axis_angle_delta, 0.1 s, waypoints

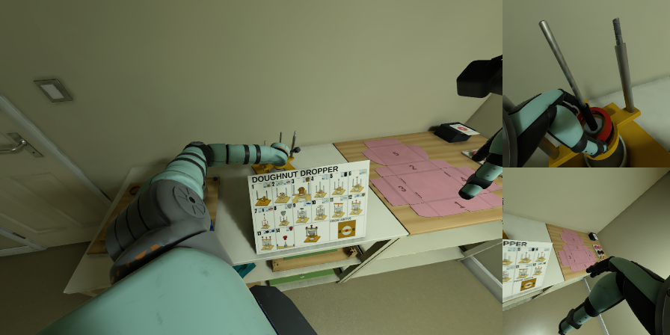R 406 10 482, 0 0 -100, 100 0 0, 81, tips 13 -10 103, 18 89 104, 3 90 105. L 546 496 118, 45 2 -89, -20 -97 -13, 41, tips 13 -4 104, 13 -76 106, 5 -37 54. Base. Head 52 41. Camera 72 68 655, 42 59 -69, 79 -61 -4

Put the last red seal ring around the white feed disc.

right position: 0.0 0.0 0.0; rotation: -0.08 0.89 0.46 0.3
left position: 0.0 0.1 -0.3; rotation: -0.97 0.23 0.00 1.2; gripper: 2.6; thumb: 0.0 -0.6 0.0; index: 0.0 0.6 0.0; middle: 0.0 0.0 0.1
base: 0.0 0.0 0.0
head: -0.5 -0.3
